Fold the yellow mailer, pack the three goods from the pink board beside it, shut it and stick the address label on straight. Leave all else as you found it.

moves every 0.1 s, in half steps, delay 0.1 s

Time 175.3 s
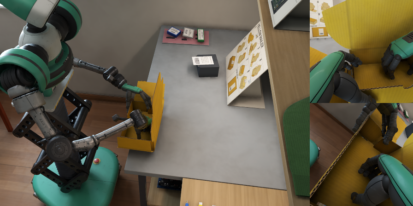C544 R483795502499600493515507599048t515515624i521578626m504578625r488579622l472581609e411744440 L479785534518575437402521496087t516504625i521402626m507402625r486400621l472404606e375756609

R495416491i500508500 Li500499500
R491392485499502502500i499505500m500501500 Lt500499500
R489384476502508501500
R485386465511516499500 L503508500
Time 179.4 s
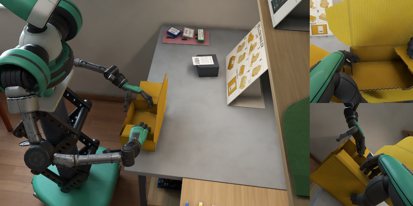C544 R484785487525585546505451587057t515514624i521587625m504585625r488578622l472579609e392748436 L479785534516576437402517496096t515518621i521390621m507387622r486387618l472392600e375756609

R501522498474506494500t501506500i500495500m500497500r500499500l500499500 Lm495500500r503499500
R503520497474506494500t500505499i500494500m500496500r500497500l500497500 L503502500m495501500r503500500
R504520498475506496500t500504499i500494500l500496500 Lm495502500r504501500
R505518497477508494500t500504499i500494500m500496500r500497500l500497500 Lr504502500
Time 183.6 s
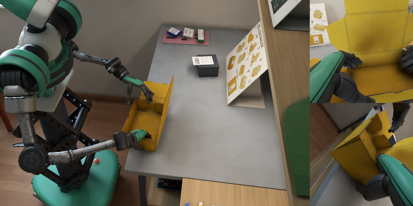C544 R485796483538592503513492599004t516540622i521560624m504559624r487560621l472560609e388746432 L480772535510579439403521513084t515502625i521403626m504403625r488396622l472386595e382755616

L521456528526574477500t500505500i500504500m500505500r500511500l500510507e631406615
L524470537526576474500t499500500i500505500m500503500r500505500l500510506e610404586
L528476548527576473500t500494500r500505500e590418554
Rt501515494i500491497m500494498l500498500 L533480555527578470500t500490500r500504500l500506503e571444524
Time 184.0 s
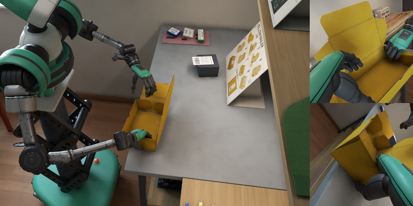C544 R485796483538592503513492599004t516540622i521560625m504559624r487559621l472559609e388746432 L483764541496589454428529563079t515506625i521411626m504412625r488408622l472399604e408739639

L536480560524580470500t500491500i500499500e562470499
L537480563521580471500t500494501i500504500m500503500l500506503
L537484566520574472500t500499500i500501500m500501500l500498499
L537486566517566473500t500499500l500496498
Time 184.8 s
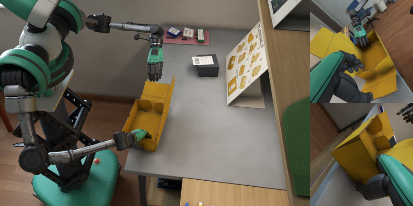C544 R485796483538592503513492599004t516540623i521560625m504559625r487559621l472558610e388746432 L498759568504597478518521596063t515493625i521415626m504414625r488412622l472405607e429728637

L540544594492508491500
Rm500493497r501500500l501499499 L538566587492504494500i500499500
L530578562493502497500l500501501
L515584530491502498500
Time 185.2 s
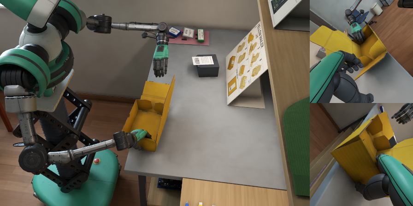C544 R485796483538592503513492599004t516540623i521560625m504559625r488559621l472558609e388746432 L506769585508595471524526593066t515494624i521413626m504413625r488412622l472410608e430729636

L501578496493502499500
L494562469
L490532451501500498500
L488494442505500497500
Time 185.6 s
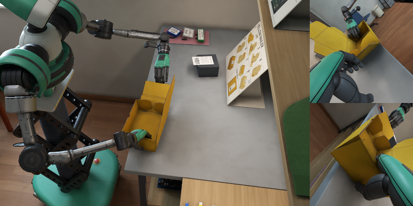C544 R485796483538592503513492599004t516540623i521560625m504559625r488559621l472558609e388746432 L506783583508594467525530592066t515494624i521413626m504413625r488412622l472411609e431733631

L488460439508498496500
L486438440511498496500e496486517
L486434438510498498500e504484514
L485444432507500498500
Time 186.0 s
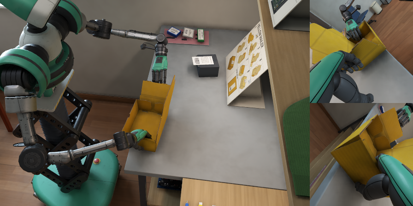C544 R485796483538592503513492599004t516540623i521560625m504559625r488559621l472558609e388746432 L504775571511596473526524594066t515494624i521413626m504413625r488412622l472411609e430734632

L485464426
L488484426493502502500
L487502430483502505500
L487514436475504506500
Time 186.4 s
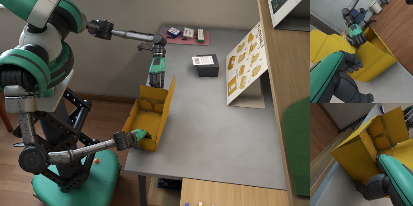C544 R485796483538592503513492599004t516540623i521560625m504559625r488559621l473558609e388746432 L501769557510596472526524593066t515494624i521413626m504413625r488412622l472411609e432734631

L488522442472504506500
L491526447471506505500
Rt502517493i499490496m501493496r500499500l500501500 L492534453472506506500
Rt502520492i499488496m501492496 L493542458475504506500i500496500
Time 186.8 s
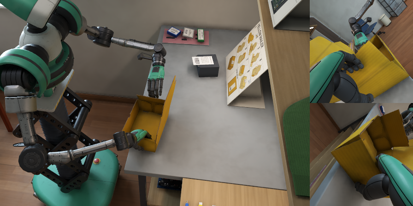C544 R485796483538592502513492599004t516540623i521560625m504558625r488559621l473558609e388746432 L498773545505589454528543586064t515494624i521417625m504413625r488412622l472411609e431740624

Rt502523490i499487495r500498500l500499500 L493546464481502505500i500494500
Rt503524489i499486495m500491496l500499500 L494546469489502501500i500494500
L493538477494502501500
Rr500498499 L497522488
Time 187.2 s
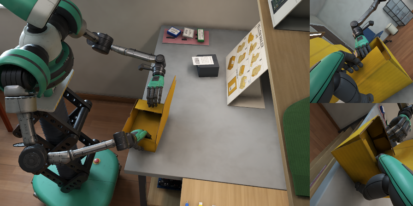C544 R485796483538592502513492599003t516540623i521559625m504558624r488558621l473558609e388746431 L497781537501582443528554579067t515494624i521411625m504413625r488412622l472411609e431745616

hold
Li501500500
Li501501500
L500502500501500498500t500497500i500499500m500502500r500502500l500501500
L506506499509502495500t500494500m500505500r500505500l500504500
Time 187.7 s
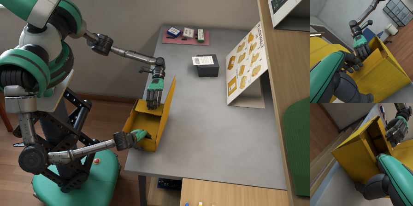C544 R485796483538592502513492599003t516540623i521559625m504558624r488558621l473558609e388746432 L496783536501582443528554579067t515494624i521410625m504412625r488412622l472411609e431746614

L511514496516502490500i500499500m500501500l500504500
L514516496521502486500t500495500r500505500l500504500
Rt501517493i500490496m500493496r500499500 L511520496521500486500t500496500m500499500r500505500l500504500
Rt501518493i500489496 L510518498523498485500t500496500r500505500l500504500
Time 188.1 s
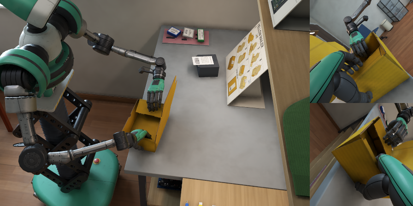C544 R485796483538592503513492599003t516540623i521559625m504558624r488557621l473558609e388746432 L498785536505587450532546583062t515488624i521409625m504413625r488417622l472415609e432745614

Rt501515494i500491496 L506520499523496485500t500496500r500505500l500504500
Rm501494497 L504518501521494483500t500497500r499500500l500504500
L503518503520492485500t500497500r500499500l500504500
L505518504521492486500t500497500r500499500l500504500e497492516
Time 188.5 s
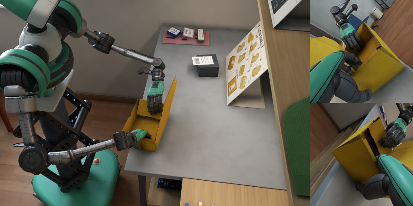C544 R485796483538592503513492599004t516540623i521560625m504558624r488558621l473558609e388746432 L500789536516592464534529589058t515483624i521409625m504412625r488421622l472421609e432744616

L505520504521492486500l500504500e500492516
L508520506518492484500t500497500l500504500
L508522509514494483500l500505500
R501500496500504500500 L508516512507496488500t499498500r500501500l500505500
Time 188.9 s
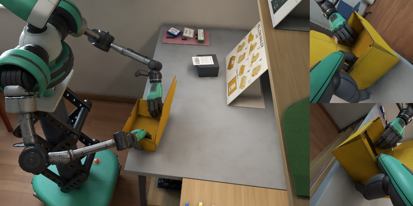C544 R485796483538592503513492599004t516540623i521560625m504558624r488558621l473558609e388746432 L501792537528593478531513594055t516481624i521409625m504412625r488419621l472426609e432743619

R500500490500508500500 L507508513t499498500r500501500l501500500
R500502484500510500500t500516493i499489496m500492496 L506504515t500498500l500499500
R498502483500512500500t501518492i499487496m500491496r500497499 L505502517t500498500
R498502483500512500500t502521490i499486495m501490495 L505500517t500498500l500500499
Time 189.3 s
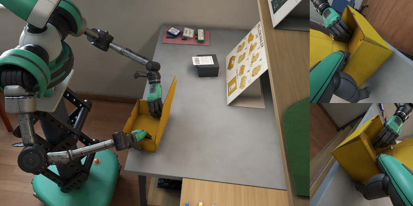C544 R485796482538592501517492598004t516541623i521560625m504559624r488559621l472558609e387746431 L502795540533592481531509595052t515478624i521409625m504412625r488419622l472424609e430743620

R499502482500512500500t503522490i499485495l501498499 L505500519t500498500r500501500l501501500
Rt503521490r501495498l501497499 L506500518t500498500r500501500l501502500
R500502484499506502500i500485494m500488494 Lt500498500m500501500r501500500
L507500513500498500500t500498500m500501500r501500500l500503501
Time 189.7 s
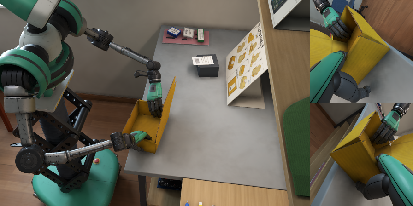C544 R485796481539592500522491597004t515542622i520561625m505561625r487561622l472561609e385746431 L503795541533592481531508595052t515476624i521408625m504410625r487413622l472417609e430743621

Rt503523489m500490497r500495498l500497499 Lm500501500
Lt500498500m500500499r499500500l500503501
Lm500500499r499500500l501502500
Lm500501500r500500499
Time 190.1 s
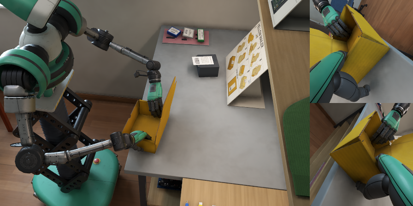C544 R485796481538592499523491597003t515543622i521562625m504562626r487562622l472562609e385746431 L503795541533593482530507595051t515473624i521407625m504408625r487411622l472416609e430743621

Lt500499500m500501500r501500500
Lm500501500l500502501
Li500505500r500501500l500497501
Lt501490497i500510501m500505500r500502500
R501504483t503521489m500489495 L504502514t502479493i499516501m500508500r500504500
R499504479 L506502518t502475490i499520501m500510500r500505500l500502500
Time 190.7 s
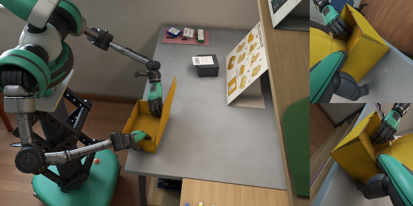C544 R485796481538592499523491597003t515543622i521562625m504562626r487562622l472562609e385746431 L503794541534593483530507595048t516470624i521407625m504408625r488410621l472412609e430743621

R499504476 L507502523t502483493l500501500
R498504473 L507502526t501494497r500505500l500501500
Rm501488496r501495498l501497499 Lt500501501i500517500
L508502525
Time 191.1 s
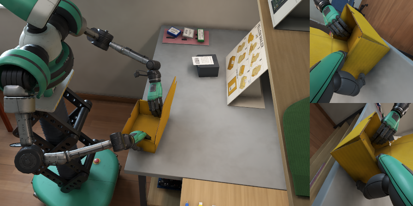C544 R485795481538592500522491597003t515545621i521563625m503563626r487563622l472564610e385746430 L503794542533593482530508595022t518447615i521410626m504410625r487412621l472412609e430743621

hold
Rr500494498l500497499
Lt500500499
Rr500494498
Rl500497500
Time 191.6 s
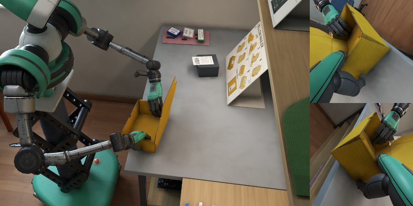C544 R484795480538592500522491597003t516546621i521565626m504564627r487565622l473566609e385746430 L503794542533593482530507595024t518449615i521410626m504410625r487412621l472413609e430743621

hold
Lt500500501
Rr501494498
hold
R500506474 L508502525
R500506472 L509502528
R498506470r500494498 L510502529
R499506469r500494498 L509502530
Rr500494498
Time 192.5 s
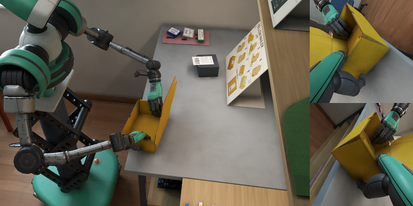C544 R484795480538592500522491597003t516548620i521566626m503565627r488566622l472567610e385746430 L503794542533593483530507595024t518449616i521410626m504410626r487412621l472413609e430743622

hold
Rm501485494
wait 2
Rr500494498
R500506472497504497500t502513493i499481494m501485495 L509504528497502497500t500502501i500515500m500506499
R501508480494504488500t501508496i499484495m500487495r500495498l500496499 L507504521494502488500t499508503i500512500m500504499r500503500
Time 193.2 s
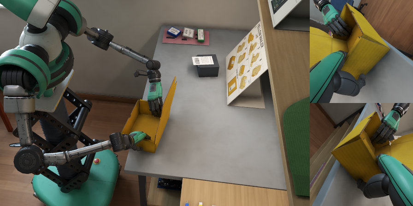C544 R484795480538592500523491597003t516548620i521567626m504566627r487567622l472567610e385746430 L503794542534593483529507595024t518449616i521410626m504410626r487412622l472412609e430742622

R502508488490504477500t501504498i499486496m500488496r501496499 L502504514492502475500t499511504i500509500m500503499l501500500
R501506498488504470500t500501500i499487497m500489497 L498506506489502468500t499511504i499507500m500502500r500502500
R502508504485504467500t501500500i499489498m501490497l500497499 L493512497491502467500t499509503i499506500m500501500
R504510511486504466500t500501500i499491498m500492497r500498499l500499500 L490514490492502465500t499507502i499504500r500502500
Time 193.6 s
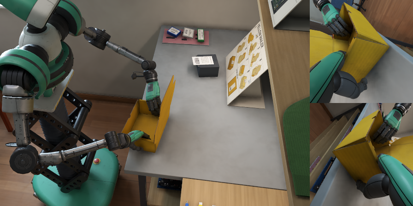C544 R485795481551586494523493597005t516545622i521564626m504564627r488565622l472565609e381746430 L503793541548586480530506595034t516460621i521411625m504411625r487413622l473412609e426743624

R503514515486504466500t499501499i500494498 L490516487494502467500t499505501m500499500
R502522514489502476500t498502499i500494498r500499500 L489526488494502475500t500501501i500504500m500502500
R499526504491502485500t498505498i500498499m500498499l500499500 L493528497498502483500r500501500
R498532499495500491500t497506498m500498500 L493536499r500501500
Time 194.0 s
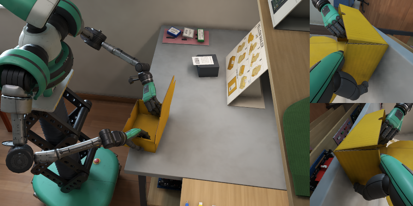C544 R486794483563576488524495597006t518537624i521558624m504559625r488564621l472565609e376748433 L503792539561576476530506595036t516465622i521416625m504412625r487415622l473412609e420745626

R498536499 L494542501502502491500t499505502i500504500m500504500r500505500l500505500
R498536499495498491500r500499500l500499500 L493542502t499504502i500505500m500505500r500505500
Rt498505498 Li500505500m500505500r500505500
Lt500499500i500505500m500505500r500505500l499504500
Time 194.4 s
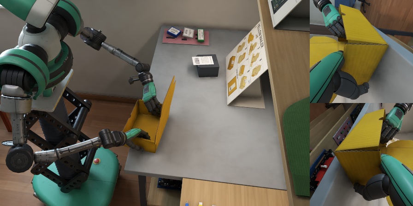C544 R486794483563577488525495597006t518537624i521559624m504558625r488563622l472564609e376748433 L503792539560576476530507595035t515469624i521420625m504417625r487419622l473417609e420745626

Rm501499499l500499500 L493540502503502487500t500498500i500499500m500505500r500505500l500504500
Li500499500m500505500r500505500l500504500
Lm500505500r500505500l500504500
Rt498505499l500499500 Lt500497500m500499500r500501500l500504500
R498532499t498509498i500498500r500499500 L494538501503502487500m500499500r500499500l500504500
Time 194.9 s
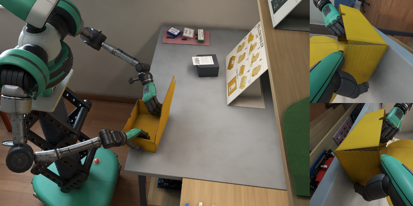C544 R486794483563577488525495597007t518537623i521559624m504559625r488562622l472563609e376748433 L503793539559577476530507595031t515467624i521419625m504422625r487425622l473423609e421745626

R498528499497496495500t500518493i500493498m500495498r500498499l500499500 L494532501503502493500t500497500l500505500
R500522500499496502500t501528487i499488495m500493497r500496499l500498500 L496526499506502499500t500497500l500505500
R503514500501498506500 L497520497506502502500t500497500r500501500l500505500
R503508500501498508500i500488495m500493497 L498512499505502507500t500497500l500499500
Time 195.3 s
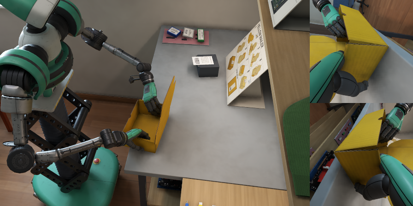C544 R486795482559580489525495597004t516539623i520557624m504558625r488560621l473561609e377748433 L503793540555580478530506595028t515463624i521419625m504421625r487424622l472428609e422745625

R504506498505498517500r500498500l500498500 L502510501506502515500t500497500l501499500
R504506495510496526500 L506508502507500523500t500497500l501499500
R503506493513496531500i499488495 L507506503506500528500t500497500
R502506491513498528500 L509504505505500529500t500500499l500497500
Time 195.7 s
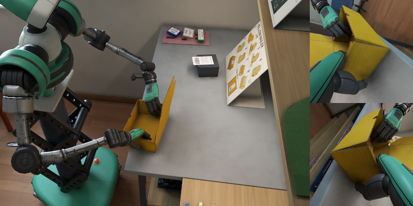C544 R486795482548587493524494597004t516540623i521558624m504558624r488559621l473560609e381747431 L502794540543588480531506595025t515460625i521419625m504421625r487423622l473427609e426744623

R500508487508500519500i499486495m501492497r500497499l500498499 L508504512502500520500t501493497i500505500m500503500l500497500
R498508483 L507504516t502483492i500512499m500507499r501503499
R496508479 L505504519t503474487i500518498m500511498r501505499l500501500
R495508478t502522489i499483493m500489496r501495498 L507506521t502480489i500518497r501505499l500501500
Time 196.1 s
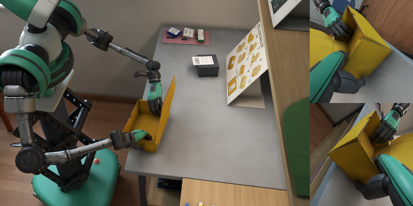C544 R486795482540592499523491597003t516542622i521560625m504560625r487561622l473561609e385746431 L503794541534592480531509595014t516449620i521419626m504420626r487421622l473423609e430743621

R496508479499502504500 L506504518t502487493r500505499l500503500
Rt502522489i499484494m500490497r500496499l500497499 Lt502488493l500502500
Lr500504500
hold
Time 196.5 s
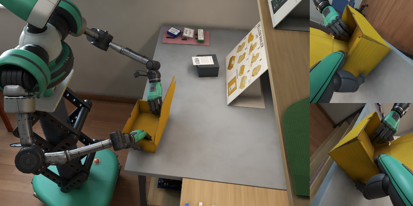C544 R485795481539592499522491597003t516543622i520562626m504562626r488562622l473562609e385746430 L503794541534592481530508595008t517445619i521422625m504422625r487422621l473422609e430743621

hold
R499508482m501489495l500497500
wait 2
R503508484499504502500 L506504518
R520508491497500495500t502517492i500485495m500489497 L512504520499496494500t501492495i499512498m501507498
R538508497493496489500t501514494i500487495m500490497r501496499 L520504523498490486500t501495497i499510498m500506498
R550508504491492485500t501512494m501491497 L524504524498486480500t500497498i499509499r500503500
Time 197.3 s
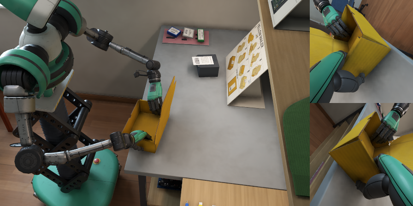C544 R486795481541591499522491597003t516544622i520562626m504562626r487563622l473563610e386746431 L503794542535592482530507595008t517445618i521422625m504422625r487422622l473422609e430743621

R554508510491492482500t501512495i500489496m501492497 L524504524498484480500t500498499i500508499m500505499l500501500
R555506511492492481500t501511495i500490497 L524502522499486479500i500507499m500504499
R550506512493492479500t501510496i501492498m500493498r500497499 L522504518499488476500t500498499
R532508508494494472500m500494498 L512510510497492469500t499498499i499506500m500503500l500501500
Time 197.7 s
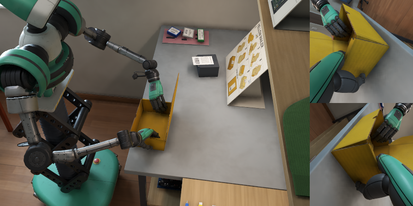C544 R497795484551586498514494599004t516542622i520561625m504562626r488562622l472562610e393748435 L508794545548587486521505598009t518446619i522422625m504422625r487423622l473423609e426744624

R512512504494498467500i500494498l501498499 L503516505496496463500t498498499i499505500m500502500
R503514500494500475500 L497522503497500472500t499499499m500502499r500503499
R501520498t498512496 L496530502501502483500t499498499i499506499m500503499l500501500
R503526500499500492500t498511496i499493498m500495498r500497499 L497536503503502490500
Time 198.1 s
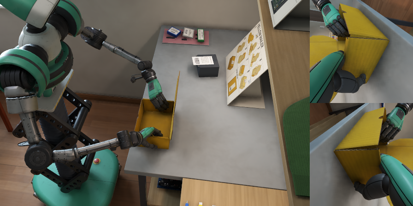C544 R501794485564576496511496599005t519540623i521560625m504560626r488561622l473561609e392749436 L510792546562577485517506598009t518448620i521424625m504424625r487424622l473424609e421744626

R503530500 L496540502503502490500
R501530498497498488500i500494498 L495542503
R501534498 L496544502504502488500
L496544502506502487500
